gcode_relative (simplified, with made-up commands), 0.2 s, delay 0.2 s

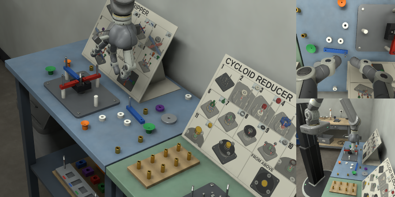R 542 8 169, -1 0 -100, -31 95 1, 17, tips 0 -21 176, 30 124 157, 0 19 178, -30 124 157. Camera 224 -1316 962, 25 80 -55, 96 -27 5

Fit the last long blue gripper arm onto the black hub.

G91 G1 X9.7 Y3.7 Z-27.8 A0.0 B0.0 C0.0 S18.2
